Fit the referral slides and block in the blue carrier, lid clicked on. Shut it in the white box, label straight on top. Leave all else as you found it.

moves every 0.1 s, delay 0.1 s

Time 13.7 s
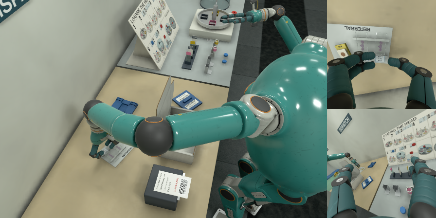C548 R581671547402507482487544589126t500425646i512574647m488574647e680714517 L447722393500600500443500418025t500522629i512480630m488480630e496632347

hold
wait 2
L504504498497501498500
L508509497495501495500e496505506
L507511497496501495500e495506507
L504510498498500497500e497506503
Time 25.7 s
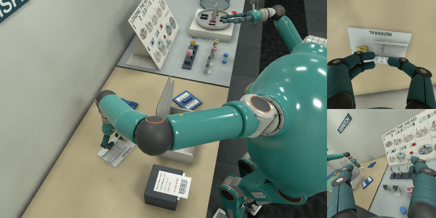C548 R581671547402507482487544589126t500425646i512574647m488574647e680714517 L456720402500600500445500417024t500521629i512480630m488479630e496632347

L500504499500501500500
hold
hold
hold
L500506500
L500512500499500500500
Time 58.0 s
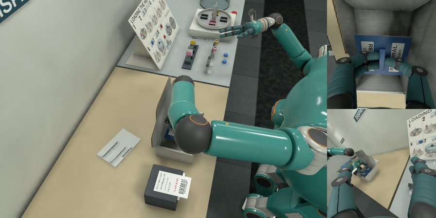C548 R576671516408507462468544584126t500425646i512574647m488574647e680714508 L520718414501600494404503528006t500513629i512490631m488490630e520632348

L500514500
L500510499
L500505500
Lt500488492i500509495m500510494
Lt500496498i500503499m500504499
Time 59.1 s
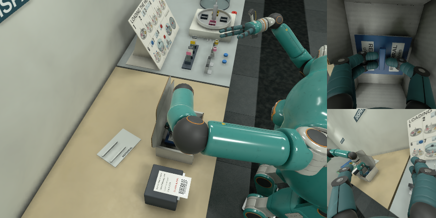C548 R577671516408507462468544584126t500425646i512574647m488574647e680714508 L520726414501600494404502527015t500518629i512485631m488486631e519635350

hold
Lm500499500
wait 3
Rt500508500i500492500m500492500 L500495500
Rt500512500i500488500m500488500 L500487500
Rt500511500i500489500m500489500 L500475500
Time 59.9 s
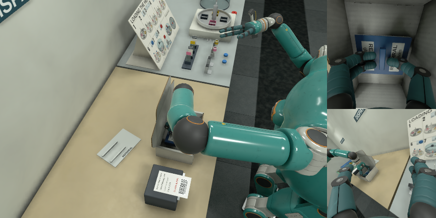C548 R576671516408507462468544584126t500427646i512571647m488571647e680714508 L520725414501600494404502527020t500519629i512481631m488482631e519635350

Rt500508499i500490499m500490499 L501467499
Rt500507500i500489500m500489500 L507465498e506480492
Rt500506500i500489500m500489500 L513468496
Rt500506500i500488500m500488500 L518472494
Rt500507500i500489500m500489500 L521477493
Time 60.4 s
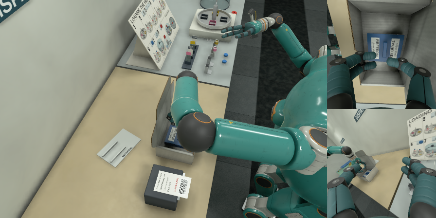C548 R577671516408507462468544584093t500442646i512553647m488553647e680714508 L522709413501600495404502527020t500519629i512481631m488482631e522627346

Rt500508500i500489500m500489500 L518483494
Rt500508500i500488500m500488500 L513489496
Rt500509500i500488500m500488500 L506495498
Rt500509500i500488500m500488500 L502498499
Rt500509500i500495500m500495500 L500500500500500499500
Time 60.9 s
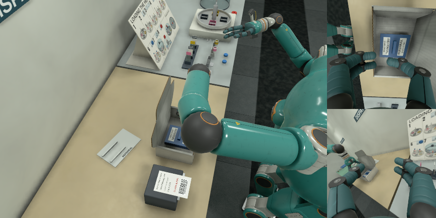C548 R577671516408507462468544584065t500454646i512535647m488535647e680714508 L530701411501600494404502527020t500519629i512481631m488482631e523623343

Rt500511500i500494500m500494500
Rt500512500
Rt500505500i500499500m500499500
Rt500507498i500493498m500493498
Rt500505500i500499500m500499500
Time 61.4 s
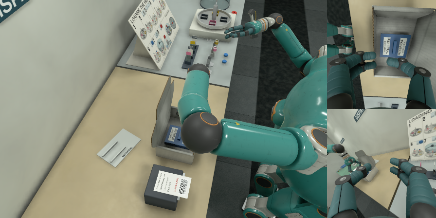C548 R577671516408507462468544584041t500469646i512527647m488527647e680714508 L530701411501600494404503527020t500519629i512481631m488482631e523623342

Rt500508498i500494499m500494499 Lt500504504i500497503m500496503
Rt500516495i500489497m500489497 Lt500515513i500483513m500483513
Rt500522492i500483495m500483495 Lt500536518i500463517m500462517
Rt500518494i500487496m500487496 Lt500548512i500452511m500452512
Rt500509497i500493498m500493498 Li500466503m500466503
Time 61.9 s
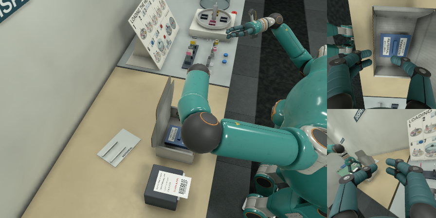C548 R577671516408507462468544584011t500486641i512515644m488515644e680714508 L530701411501600494404503527054t500535643i512464644m488464644e523623342

Ri500498499m500498499 Lt500521498m500483499
Lt500508497i500492498m500492498
Rt500499500
Ri500501500m500501500 Lt500502499i500496499m500497499
Rt500480507i500516505m500516505 Lt500499500i500501500m500501500
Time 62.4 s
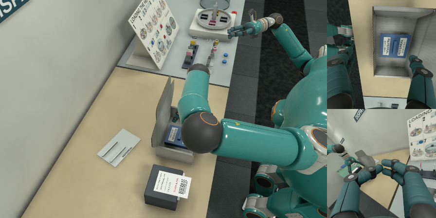C548 R577671516408507462468544584000t500495638i512508641m488508641e680714508 L530701411501600494404503527126t500574646i512428647m488428647e523623342

Rt500479507i500517505m500517505 L505497509t500487500i500510500m500510500
Rt500483506i500514504m500514504 L513493523i500512500m500512500e502492525
Rt500493502 L518490532t500489499i500511499m500510499
L519490534t500493499i500511499m500510499
L516492529t500495500i500511500m500511500
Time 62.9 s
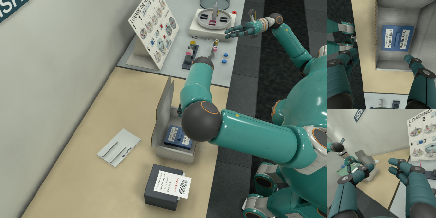C548 R577671516408507462468544584033t500474645i512524646m488524646e680714508 L535699419501600494404503527105t500561645i512439647m488439647e524620351

L511495521t500495500i500512500m500512500
L507497511t500495500i500513500m500512500
L503499504t500493500i500512500m500512500
Lt500492500i500512500m500512500
Lt500491500i500512500m500512500
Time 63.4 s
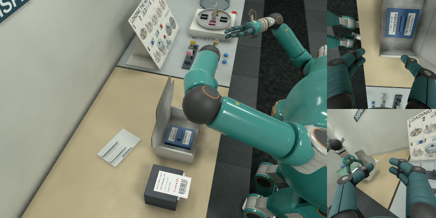C548 R577671516408507462468544584034t500474645i512525647m488525647e680714508 L540696429501600494404503527079t500553645i512457646m488456647e525620361

Lt500491500i500512500m500512500
R500499500 L500498500t500491500i500510500m500511500
R501492500e502492501 L500492500t500490500i500505500m500505500e495511497
R501481499501500501500e503481501 L500482500501500501500t500488500i500504500m500504500e492518494
R501473499501500502500e504473501 L499474499t500488500e495514494
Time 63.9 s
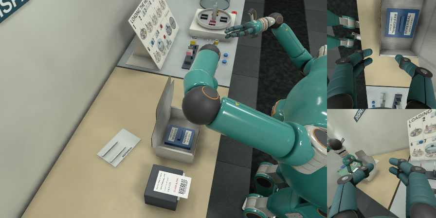C548 R577670516408507462468544584034t500474645i512525647m488525647e680713508 L540695429501600494404503528050t500539645i512472647m488472647e524621360

R501470499e504470502 L500471499500500501500t500497499i500504499m500504499e499509497
R501474500e503472501 L501474499500500501500t500490498i500510498m500511498e503505499
R500478500e503474499 L500478500t500498500i500501500m500501500e506501499
R499484500e504475497 L500484500t500490498i500505499m500505499e509502500
R499492501500500499500e506477494 L500492500499500499500t500501501i500495501m500495501e511506500
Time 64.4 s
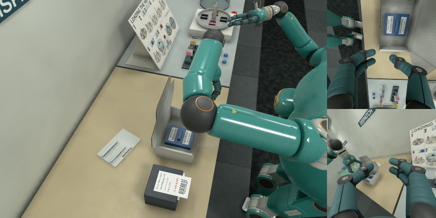C548 R577655516408505462467542585034t500474645i512525647m488525647e682698509 L540680429499600496404500528029t500526644i512479645m488479646e524625358

R498502501499500498500e506485495 L500502500499500498500e508514502
R498507501 L500507500499500498500e503514502
Le499510502
hold
hold
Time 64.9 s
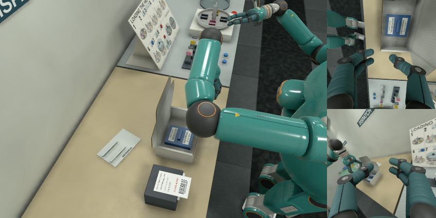C548 R576655516408507462468544584034t500474645i512525647m488525647e684692507 L540680429502600494404503527034t500526645i512475646m488475647e527630359

hold
B494504509
L499499500 B482510526
B470516544
B462520554
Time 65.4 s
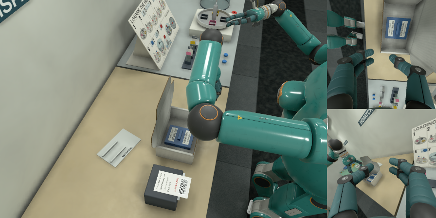C548 R574655512409507459466544583034t500474645i512525647m488525647e682692506 L540680424502600494403503524035t500526645i512475646m488475647e530630352

B461521555
B467518547
B479511530
B492504512
hold
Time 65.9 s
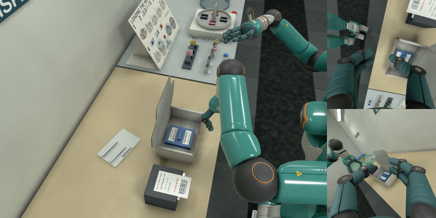C548 R567653480418507444451543576034t500474645i512525647m488525647e674692495 L549679387502600495400502507035t500526645i512475646m488475647e551630317

hold
hold
hold
hold
hold
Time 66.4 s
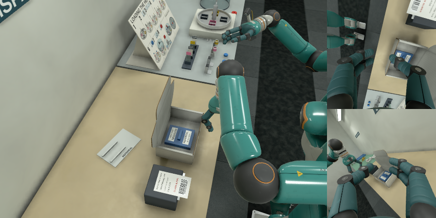C548 R567654481418507444451543576034t500474645i512525647m488525647e674692495 L549679388502600495400503507035t500526645i512475646m488475647e551630317

hold
hold
hold
L500500500
R499499499499500500500
R497496498497500501500
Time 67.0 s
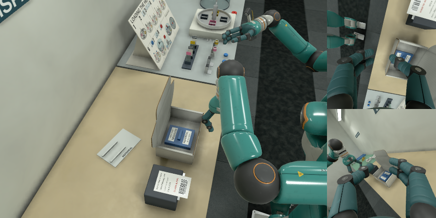C548 R567654481418507444451544576034t500474645i512525647m488525647e674692495 L549679388502600495400503507035t500526645i512475646m488475647e551630317

R496491496494499501500e496500501
R494487494491499502500e495498502
R492483492489499502500e493498502
R490479491486498503500e490499501
R489476490483497503500e489499501
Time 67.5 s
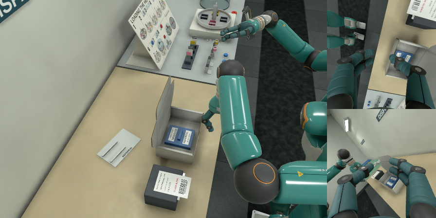C548 R563647478419496442449553568034t500474645i512525647m488525647e671692495 L549679388502600495400503507035t500526645i512475646m488475647e551630317

R488473489480497502500e487499501
R487469489477496502500e486498501
R487467490474495501500e484498501
R486465491472494500500e482497502
R485466492469493499500e481497501
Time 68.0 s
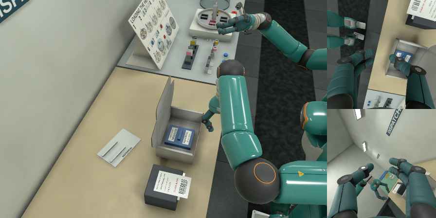C548 R557630473423469443443574537034t500474645i512525647m488525647e664690496 L549679388502600495400503507035t500526645i512475646m488475647e551630317

R484466494467492498500e480496501
R483467495465491496500e479495501
R480471497463490493500e478494501
R477475498462489491500e477493501
R474481499461489489500e476491500
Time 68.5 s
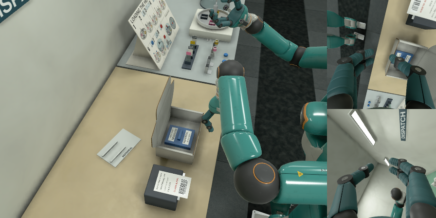C548 R547613470427444460450583475034t500474645i512525647m488525647e653688497 L549679388502600495400503507035t500526645i512475646m488475647e551630317

R470488499460489487500
R468495497460488485500
R464505494459488482500e475488500
R461513490459488479500e473487498
R460521484459488476500e472487496
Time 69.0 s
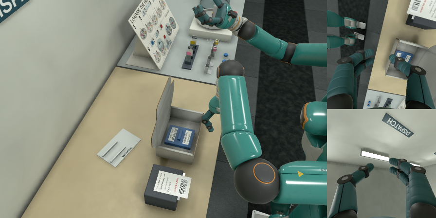C548 R529610468417446486482549415034t500474645i512525647m488525647e640682496 L549679388502600495400503507035t500526645i512475646m488475647e551630317

R463526480463488474500e473487494
R465532480467489474500e475489493
R466535485469490474500e477489493
R467540491469492472500e479487495
R471543495469495469500
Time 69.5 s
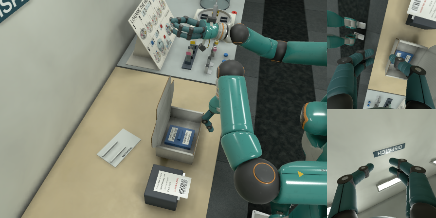C548 R510627460402484492510488401034t500474645i512525647m488525647e625677492 L549679388502600495400503507035t500526645i512475646m488475647e551630317

R476546498468497467500
R483547498468499466500e483480498
R491545495469500466500e485479499
R498540491471501466500e485478499
R505535488472502466500e485478498
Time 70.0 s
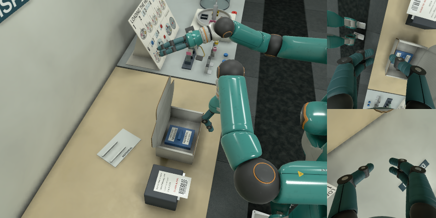C548 R500652457409537483488434426034t500474645i512525647m488525647e616668490 L549679388502600495400503507035t500526645i512475646m488475647e551630317

R510528486472503465500e485477498
R514521486471506465500e486475497
R515515489472511465500e487474497
R514507493476516468500e489473498
R511505498480518472500e491476498
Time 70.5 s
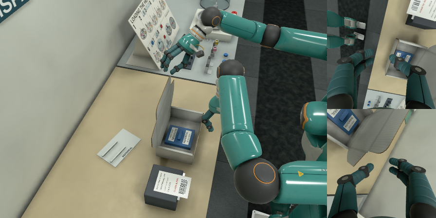C548 R507665450441571463435430469034t500474645i512525647m488525647e609655489 L549679388502600495400503507035t500526645i512475646m488475647e551630317

R508501502484519475500e493478498
R507498505486520478500e494479498
R507498506488520480500e495481499
R506495507490519482500e496482499
R506496506491518483500e496484499
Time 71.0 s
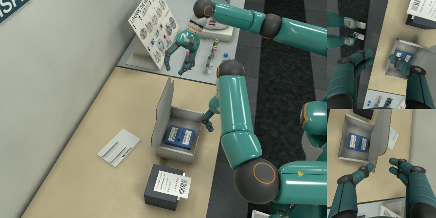C548 R512665452459582459409462514034t500474645i512525647m488525647e605644488 L549679388502600495400503507035t500526645i512475646m488475647e551630317

R505495506492517485500e497485499
R505494506494516487500e498486499
R504494506495514489500e499488499
R504495505495512490500e499490499
R503495505496510492500e499492499
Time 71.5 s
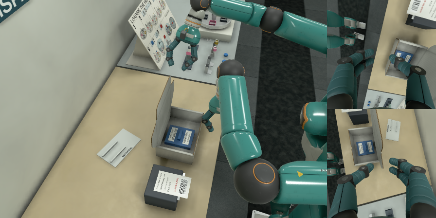C548 R515663455469586459411489544034t500474645i512525647m488525647e604636488 L549679388502600495400503507035t500526645i512475646m488475647e551630317

R503496504497509494500e500493499
R502496502497507495500e500494499
R501497502498504497500
R501501501499502498500
hold
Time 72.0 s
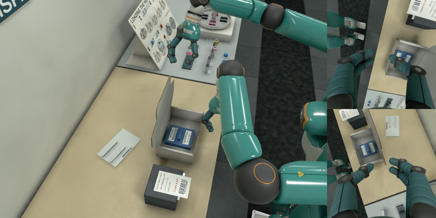C548 R516661457472587458417500555034t500474645i512525647m488525647e603633487 L549679388502600495400503507035t500526645i512475646m488475647e551630317

hold
R500500500
hold
R500502500 L499500500500498499500
R500512500 L494499499500490497500
R499523500 L488498498500481495500
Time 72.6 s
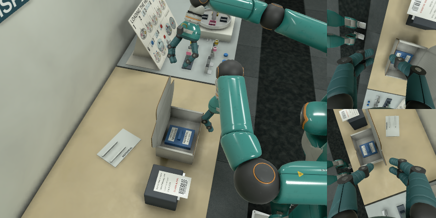C548 R516661457472586458417500556034t500474645i512525647m488525647e604633487 L548679388503600495400504504035t500526645i512475646m488475647e551630317

R498528498 L483498498499475494500
R497526497 L481497497499472494500
R497520495 L482497497500471493500
R497513495 L482497497500471493500
R498507497 L482498497499471493500
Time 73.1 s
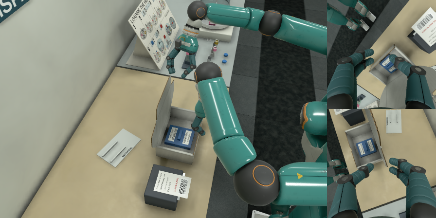C548 R515674455472586458417500555034t500474645i512525647m488525647e604640487 L540678387517599499411515457035t500526645i512475646m488475647e551631316

L482498497499471493500
L482498497500471493500e500498496
L482497497500471493500
L482497496499471493500
L482498497500472493500
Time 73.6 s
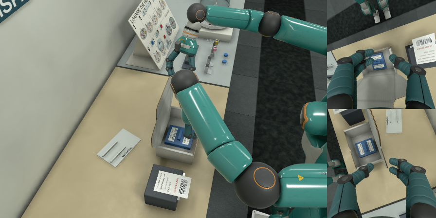C548 R515675455472586458417500556034t500474645i512525647m488525647e604641487 L530676385527596510448523418035t500526645i512475646m488475647e551631315

L482498497500472493500
L483497496499471493500
L483497496499471493500
L483498497500471493500
L483498497500471493500e501498492
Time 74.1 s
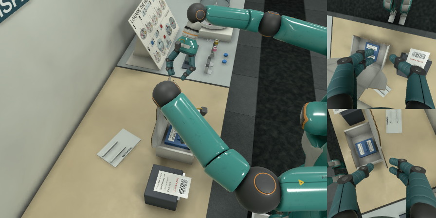C548 R515675455472586458417500556034t500474645i512525647m488525647e604641487 L521675384530592525501526403035t500526645i512475646m488475647e551632313

L483497496500472493500
L482497496499471494500
L483498497499471493500
L483497497500471493500
L483497497500471493500
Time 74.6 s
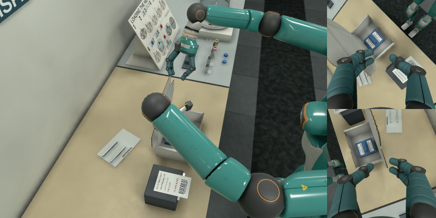C548 R515675455472586458417500556034t500474645i512525647m488525647e604641487 L512673382525589539553521418035t500526645i512475646m488475647e551632309

L484498497499471493500
L484497497499472493500e501496492
L484497497500472493500e501495492
L484497498500473494500e502496493
L486498498500475495500e502497494
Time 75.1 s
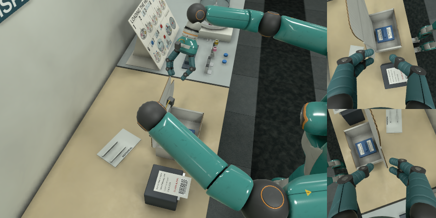C548 R515675455472586458417500556034t500474645i512525647m488525647e603641487 L503672381513587548589511457035t500526645i512475646m488475647e552631305

L487500498500477495500e501498496
L487501499500476494500e500498497
L486502501500476494500e500498499
L490506504500483496500
L495510506500491498500
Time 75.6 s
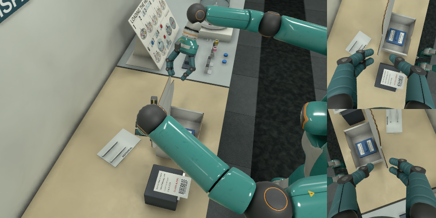C548 R515675455472587458417500556034t500474645i512525647m488525647e604641487 L495672380499586550600501499035t500526645i512475646m488475647e553630303

L498509504500496499500
hold
hold
hold
hold
R495506501500501499500t500505500i500495500m500495500 L500508505t500495500i500504500m500505500
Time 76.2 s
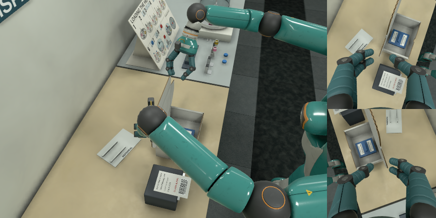C548 R515675455472586458417500556034t500474645i512525647m488525647e604640487 L494675382498586550600500504035t500526645i512475646m488475647e552631304

R490512501 L501516509
R490517498t500505500i500495500m500495500 L501521511i500504500m500505500
R492517495t500502500i500499500m500499500 L500519510t500496500i500504500m500504500
R494515494t500505499i500496499m500496499 L500518510t500498500i500501500m500502500
R496512494t500502500i500499500m500499500 L499514508t500494499i500504499m500504499
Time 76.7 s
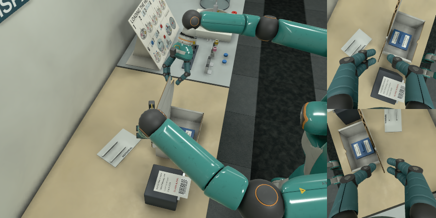C548 R511682454473587459417501556024t500479645i512520647m488520647e601643483 L494683386498586550600500504023t500520645i512480646m488481647e552635307

R498507496t500504499i500496499m500496499 L500508505t500499500i500501500m500501500
R499503499t500501500i500499500m500499500 Lt500497499i500503499m500503499
Rt500499500 Lt500501501i500501501m500500501
Rt500503501i500497501m500497501 Lt500497501i500503501m500503501
Ri500496501m500496501 Lt500497501i500503501m500504501
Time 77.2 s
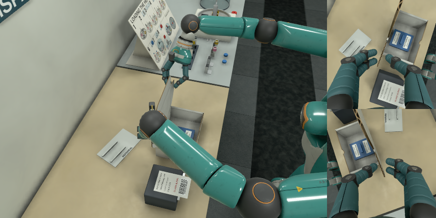C548 R510685452472587459417500556019t500482645i512518646m488518646e600644481 L494686388498586550600500504018t500518645i512482646m488483646e552637309

Rt500504500i500495500m500495500 Lt500495500i500505500m500506500
Rt500505500i500494500m500494500 Lt500494500i500506500m500506500
Rt500505500i500494500m500494500 Lt500495500i500506500m500506500
Rt500505500i500495500m500495500 L500500500t500495500i500506500m500504500
Rt500499500i500494500m500494500 Lt500499500i500506500m500500499
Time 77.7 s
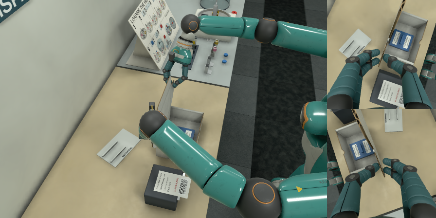C548 R510685452472587459417501556005t500488646i512510647m488511647e600644481 L494686388498586550600500504004t500511646i512489647m488489648e552637309

R500500500t500502499i500499499m500497499 Li500506500m500500499
Rt500506497i500497498m500496497 Lt500496498i500502499m500506498
Rt500510496i500496498m500495497 Lt500492497i500503498m500509498
R500500500500502500500t500510496i500496498m500493497 L500500500500498500500t500490496i500504497m500510497
R502500499500508500500t500508497 L502500500500492500500
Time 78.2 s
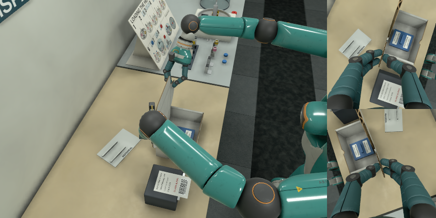C548 R510685452472587459417500556000t500490645i512505645m488510647e600644481 L494686388498586550600500504000t500509646i512494646m488490647e552637309

R505500498500515500500i500497499m500492497 L504500499500485500500i500505497m500509496
R506500497500519500500e515500518 L506499499500481500500e502490483
R506500497500519500500 L507499500500481499500i500504498m500510496
R505500497500519500500 L506499501500481499500
R505500496500519500500 L506499501501481500500
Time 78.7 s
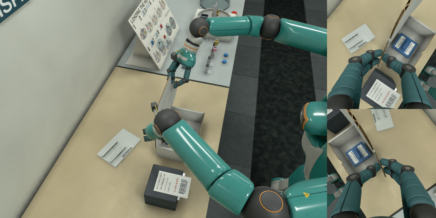C548 R512685451462587469437500577000t500491645i512505645m488511647e605645488 L497687388484587547595500532000t500509645i512495645m488489648e553634303

R504500495500519500500m500489496 L506500502501481500500
R504500494499519500500 L506500503501481499500
R504500494499520500500 L506499503500481499500
R503500494500520500500 L506500504500480500500
R502500493500519500500 L506500504500480500500
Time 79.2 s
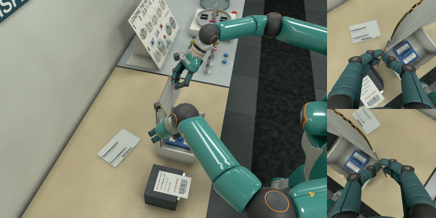C548 R514685450453587484468500595000t500491645i512505645m488511647e608644491 L499686388469587539578500563000t500508645i512495645m488489648e553630300

R502501493500519500500 L507500505501481499500i500503499m500512495e499492509
R503501492500519500500 L507500505500481499500
R503501491500519500500 L508501506500481500500
R504501490500519501500 L509501507501481501500
R505502489500519502500 L510502506501481502500
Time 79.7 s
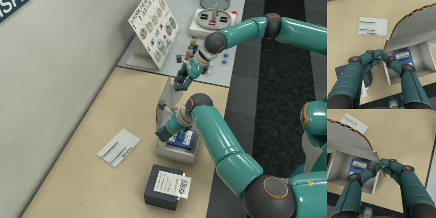C548 R516685447450586501502499600000t500491645i512505646m488510647e606644489 L502687390456586526552501586000t500508645i512494646m488490647e553626305

R508504487501518505500e493502493 L513504506502482505500
R511507485501515508500t500506498i500496498m500491496 L518508507503485508500
R515511486502510512500e503518500 L522512505504490511500e498539500
R518514488503505515500i500494497m500493497e509529503 L522515500505495513500e502573491
R520517489504502516500e514537504 L521519495506498515500i500508497m500507497e510583487
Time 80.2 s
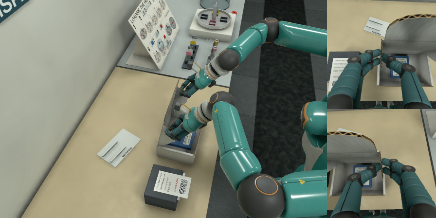C548 R522687441439577517527500596000t500492645i512507646m488508646e604647487 L511689393439577517528501596000t500508645i512492647m488492647e552632309

R520520491505501517500e517541503 L521521494505499517500e516576488
R518522492505500518500i500491497e520546500 L519523494505499518500e521566490
R516523494505499518500e524551496 L517525494505499518500e524560491
R514523495506499518500e529553493 L514525494505500518500e528555490
R512524496506500518500e532552490 L512526495504500518500e532552490
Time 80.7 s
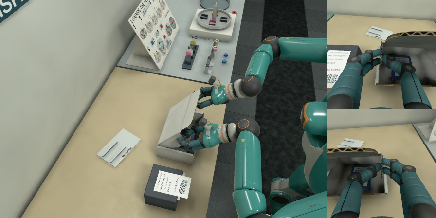C548 R531697438418552524528501596000t500492645i512508646m488508646e615669488 L520698390418552523527499596000t500507645i512492646m488492647e560669302

R510525497507499517500e535549487 L510527494503501519500e535547490
R508525499508499516500e537544487 L508527494502502519500e537543489
R505518500506499511500e526529490 L506520496500501513500e527529492
R502509500503499505500 Le513513497
Rt500506497m500495498
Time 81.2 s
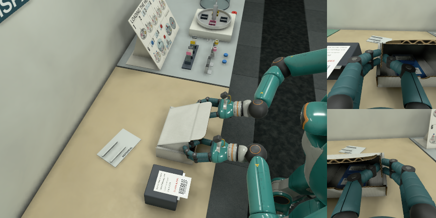C548 R536706437407527526527498596000t500491646i512506646m488507646e631692483 L525708388407525527528502596000t500508645i512493646m488492647e576691298

hold
Lt500493497i500506498m500506498
Lt500497499i500503499m500502499
Lt500501500i500499500m500499500
Lt500502500i500498500m500498500
L499503499t500503500i500497500m500497500
